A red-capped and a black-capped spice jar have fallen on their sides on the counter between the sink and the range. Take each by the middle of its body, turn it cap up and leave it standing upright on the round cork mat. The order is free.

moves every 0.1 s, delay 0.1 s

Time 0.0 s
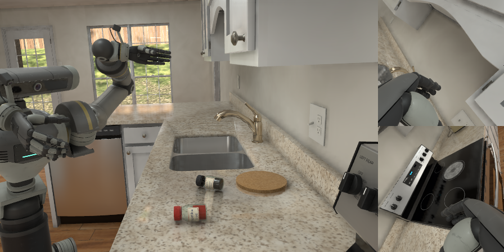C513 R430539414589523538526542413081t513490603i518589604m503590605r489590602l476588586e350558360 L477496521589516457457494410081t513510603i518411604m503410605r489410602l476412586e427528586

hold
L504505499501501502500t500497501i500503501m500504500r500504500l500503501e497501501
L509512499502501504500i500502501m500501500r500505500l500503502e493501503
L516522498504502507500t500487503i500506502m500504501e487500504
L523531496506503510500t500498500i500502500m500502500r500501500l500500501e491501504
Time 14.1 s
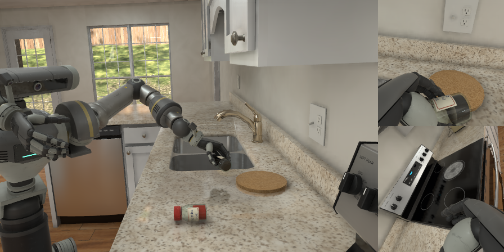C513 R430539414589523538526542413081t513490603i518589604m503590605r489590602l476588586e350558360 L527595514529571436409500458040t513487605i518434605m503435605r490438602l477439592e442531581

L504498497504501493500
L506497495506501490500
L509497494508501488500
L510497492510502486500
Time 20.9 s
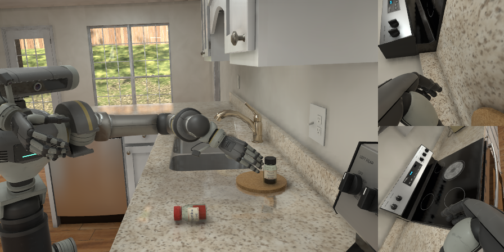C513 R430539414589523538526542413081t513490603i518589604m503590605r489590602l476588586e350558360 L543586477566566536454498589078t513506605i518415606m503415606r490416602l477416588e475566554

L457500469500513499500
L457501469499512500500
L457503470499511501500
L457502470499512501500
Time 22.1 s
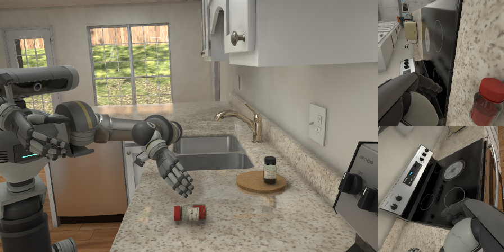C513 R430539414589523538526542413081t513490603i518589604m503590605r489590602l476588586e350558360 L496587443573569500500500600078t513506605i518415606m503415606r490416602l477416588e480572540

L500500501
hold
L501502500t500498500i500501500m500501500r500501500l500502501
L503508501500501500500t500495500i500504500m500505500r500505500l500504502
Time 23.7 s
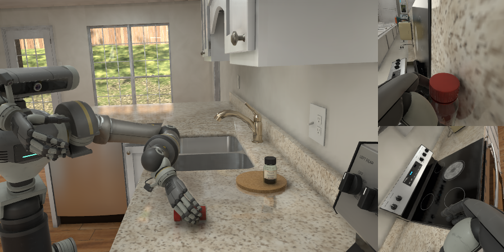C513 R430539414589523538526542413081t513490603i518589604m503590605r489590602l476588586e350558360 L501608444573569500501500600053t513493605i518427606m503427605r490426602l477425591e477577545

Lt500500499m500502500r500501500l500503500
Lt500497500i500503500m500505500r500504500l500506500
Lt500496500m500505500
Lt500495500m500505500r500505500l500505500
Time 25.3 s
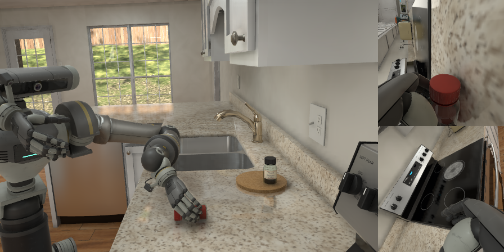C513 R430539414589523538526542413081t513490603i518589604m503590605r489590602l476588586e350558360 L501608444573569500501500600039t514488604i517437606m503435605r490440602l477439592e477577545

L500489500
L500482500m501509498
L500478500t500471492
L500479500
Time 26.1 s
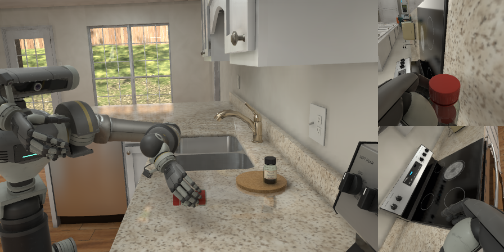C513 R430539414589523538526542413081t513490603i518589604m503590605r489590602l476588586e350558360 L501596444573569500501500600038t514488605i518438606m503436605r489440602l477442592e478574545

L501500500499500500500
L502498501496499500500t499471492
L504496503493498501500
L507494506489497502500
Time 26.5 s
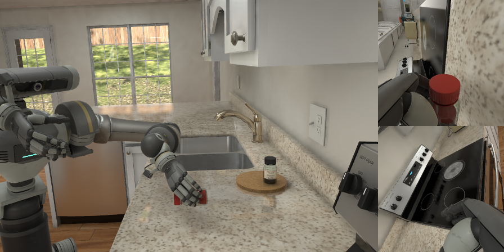C513 R430539414589523538526542413081t513490603i518589604m503590605r489590602l476588586e350558360 L502596444572569497499505600038t514488605i518438606m503436605r489440602l477442592e477574547

L511493509486495502500
L513492512484494503500
L513492513483495504500
L514491515483495505500
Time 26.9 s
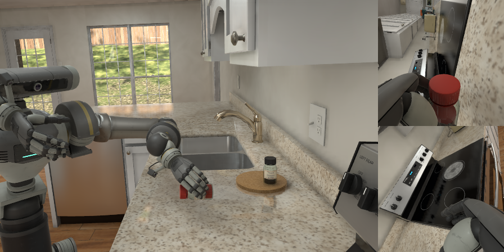C513 R430539414589523538526542413081t513490603i518589604m503590605r489590602l476588586e350558360 L507593448570570488492525597038t513488605i518438606m504436605r489440602l477442592e475571553

L515492517483495506500
L515493518484495507500
L515493519484495508500
L516493520484494509500
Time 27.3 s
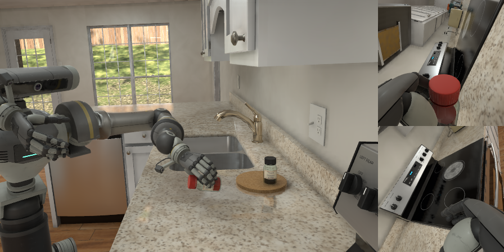C513 R430539414589523538526542413081t513490603i518589604m503590605r489590602l476588586e350558360 L514589456564572474480549585038t513488605i518438606m504436605r489440602l477442592e468560565

L517494521484495509500
L517494522485495510500
L517495523486495511500
L517495524486495512500
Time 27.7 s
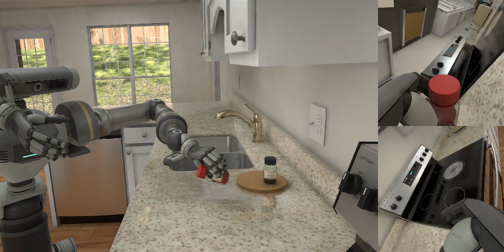C513 R430539414589523538526542413081t513490603i518589604m503590605r489590602l476588586e350558360 L521587465556574462466562570038t513488605i518438606m504436605r489440602l477442592e462551570

L517495524486495513500t499471492m500508498r501505498
L518496525487495513500
L518497525487495513500
L518498525488495514500
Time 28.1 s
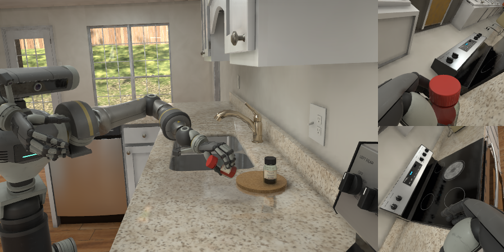C513 R430539414589523538526542413081t513490603i518589604m503590605r489590602l476588586e350558360 L527586474546575452451567557038t512488604i518439606m503436605r490439602l477442592e458549574

L518498525489496515500r501504499
L519499526490496515500
L519500525491496516500
L518501525492496516500
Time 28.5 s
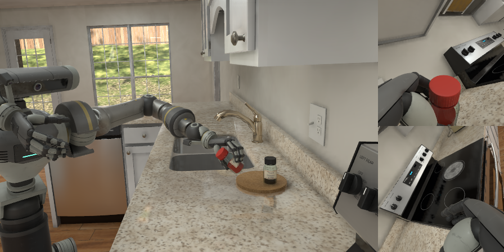C513 R430539414589523538526542413081t513490603i518589604m503590605r489590602l476588586e350558360 L535585485533575442434562542038t511488604i519439606m503436605r490439602l477442592e455549577

L518502525493495516500t503471493
L518503524494495517500
L518504523494496517500
L518505523495496517500
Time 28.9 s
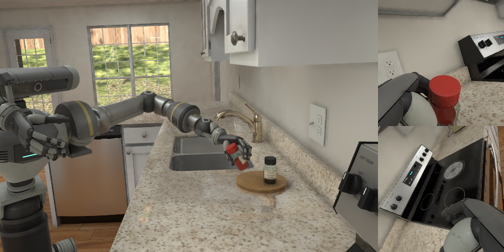C513 R430539414589523538526542413081t513490603i518589604m503590605r489590602l476588586e350558360 L543587496516575435416544531038t511488605i519439606m503436605r490439602l477442592e456544575

L518506523497496518500
L517507521498496518500
L517509520499496518500
L516510518500497517500
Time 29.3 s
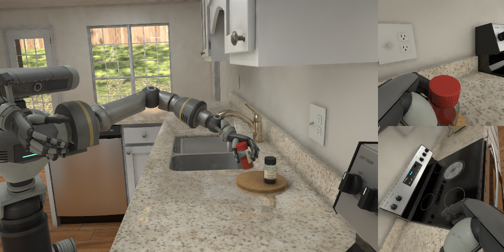C513 R430539414589523538526542413081t513490603i518589604m503590605r489590602l476588586e350558360 L549589504502574433406524525038t512488605i519439606m503436605r490439602l477442592e459540571

L514510515501497515500
L510508511501497511500e511497487
L506506507501498508500t504471492r500504499e510496488
L503502503
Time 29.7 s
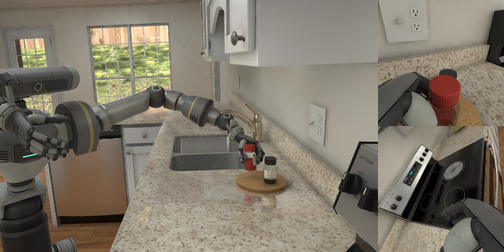C513 R430539414589523538526542413081t513490603i518589604m503590605r489590602l476588586e350558360 L554593510489574433402505521038t512488605i519439606m503436605r490439602l477442592e464539565

L501501501
hold
hold
L500505500
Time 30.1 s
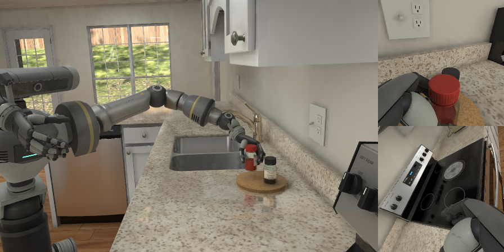C513 R430539414589523538526542413081t513490603i518589604m503590605r489590602l476588586e350558360 L554593511488574434402503520038t513488604i519438606m503436605r490439602l477442592e466538564

L499510501500501500500
L499513501
L500512501499501500500
L500510500
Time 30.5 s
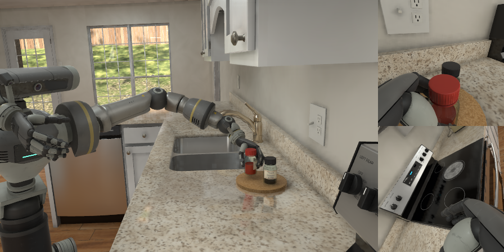C513 R430539414589523538526542413081t513490603i518589604m503590605r489590602l476588586e350558360 L554598511487574434402503521038t513488604i519438606m503436605r490439602l477442592e466541564

L500508500
L500505500
L500503500t500478496i498513497m500506499r500503500
Lt500492499i499504499m500502499r500501500
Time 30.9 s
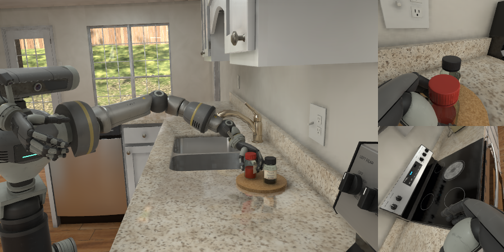C513 R430539414589523538526542413081t513490603i518589604m503590605r489590602l476588586e350558360 L554601511487573433402503522038t513488604i518438606m503436605r490439602l477442592e467544564

Lt500501500i501500500m500499500r500499500
L500500500i501499500l500499500
Lm500499500r500499500l500498500
Lt500500499i500499500m500499500r500498500
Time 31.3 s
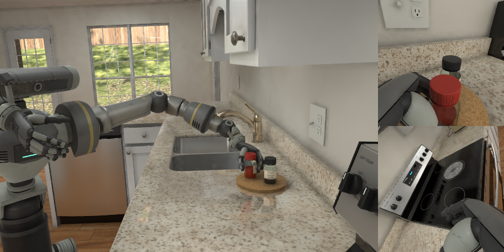C513 R430539414589523538526542413081t513490603i518589604m503590605r489590602l476588586e350558360 L554601511487573433402503522042t513490605i519437606m503435605r490438602l477442592e467544564

Lt500502500i500497500m500497500r500496500l500496500
Lt500505500i500492500m500494500r500492500l500492500
Lt500507500i499490499m500491500r500490500l500485500
Lt499507500i499489499m500489500r500488500l500484499
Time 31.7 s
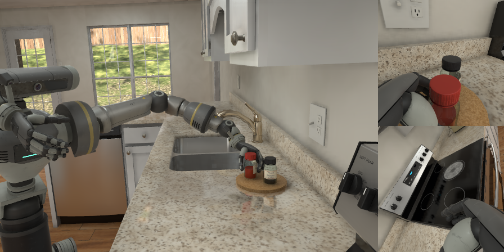C513 R430539414589523538526542413081t513490603i518589604m503590605r489590602l476588586e350558360 L554601511487573433402503522053t513495604i519429606m503429605r490431602l477432592e467544564

Lt499508500i499490500m500489500r500488500l500487497
L500499501t500509500i500490500m500489500r500488500l499490496
L500493504500500499500t500507500i500493500
L501486508m500497500
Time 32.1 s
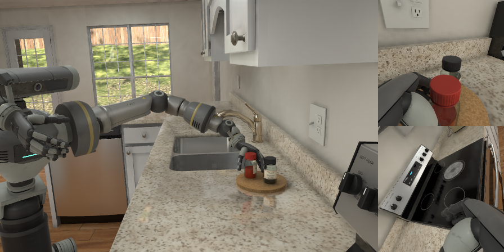C513 R430539414589523538526542413081t513490603i518589604m503590605r489590602l476588586e350558360 L554600512487573433402503522076t513505604i518417605m503415605r490416602l477419589e466543564

L502477514
L503469520l500498499
L504460525
L505456527
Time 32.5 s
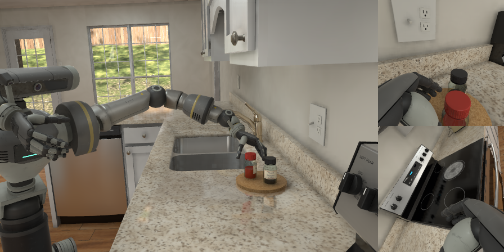C513 R430539414589523538526542413081t513490603i518589604m503590605r489590602l476588586e350558360 L555589518488573433402504522078t513506604i518416605m503415605r490415602l477417588e465538565

L505457526
L504462523
L503471518
L502479513
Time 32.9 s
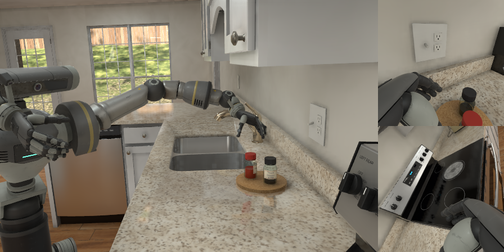C513 R430539414589523538526542413081t513490603i518589604m503590605r489590602l476588586e350558360 L557571530488573433402504522078t513506604i518416605m503415605r490415602l477416588e463531563

L501489507
hold
hold
hold
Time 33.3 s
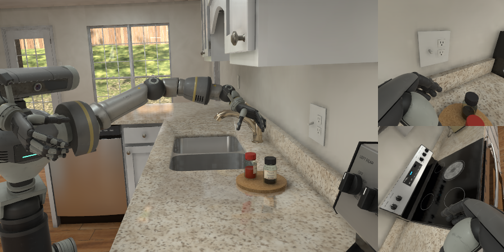C513 R430539414589523538526542413081t513490603i518589604m503590605r489590602l476588586e350558360 L557568532488573433402504522078t513506604i518416605m503415605r490415602l477416588e463530563

hold
hold
hold
hold
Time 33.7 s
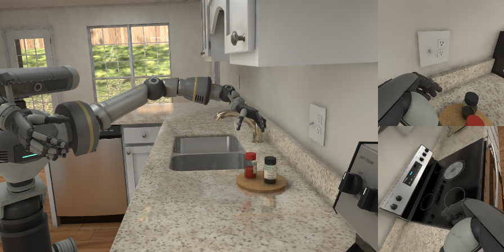C513 R430539414589523538526542413081t513490603i518589604m503590605r489590602l476588586e350558360 L557568532488573433402504522078t513506604i518416605m503415605r490415602l477416588e463530563

hold
hold
hold
hold
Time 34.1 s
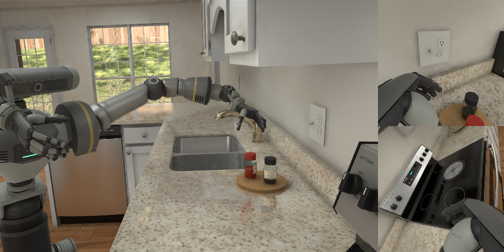C513 R430539414589523538526542413081t513490603i518589604m503590605r489590602l476588586e350558360 L557568532488573433402504522078t513506604i518416605m503415605r490415602l477416588e463530563

hold
hold
hold
hold
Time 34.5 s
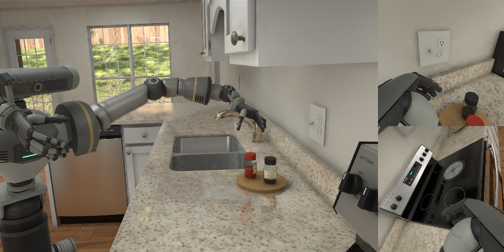C513 R430539414589523538526542413081t513490603i518589604m503590605r489590602l476588586e350558360 L557568532488573433402504522078t513506604i518416605m503415605r490415602l477416588e463530563

hold
hold
hold
hold
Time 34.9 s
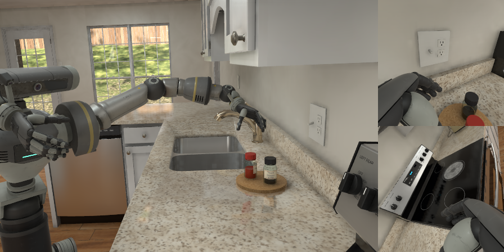C513 R430539414589523538526542413081t513490603i518589604m503590605r489590602l476588586e350558360 L557568532488573433402504522078t513506604i518416605m503415605r490415602l477416588e463530563

done
